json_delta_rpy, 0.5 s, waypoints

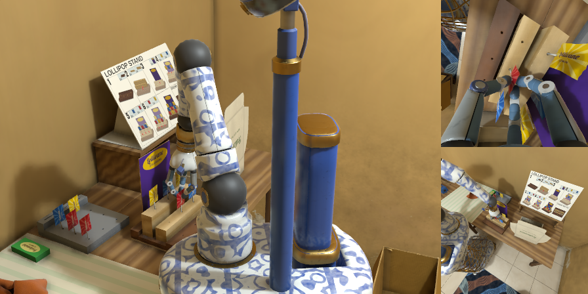R 195 -363 134, 15 6 -99, 78 -62 8, 8, tips 0 -14 146, 9 6 146, -9 6 146. Base. Camera 152 1219 1038, -5 -90 -43, -100 6 0

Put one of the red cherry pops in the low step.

{"arm": {"position": {"x": 1.2, "y": 0.0, "z": 0.3}, "rotation": {"roll": -0.1, "pitch": 0.4, "yaw": 0.0}, "grip": 0.09, "thumb": {"thumb_x": 0.0, "thumb_y": -2.9, "thumb_z": 0.3}, "index": {"index_x": 2.1, "index_y": 1.6, "index_z": 0.3}, "middle": {"middle_x": -2.4, "middle_y": 1.0, "middle_z": 0.3}}, "base": {"forward": -0.3, "left": -0.1, "turn_left": 0.0}}
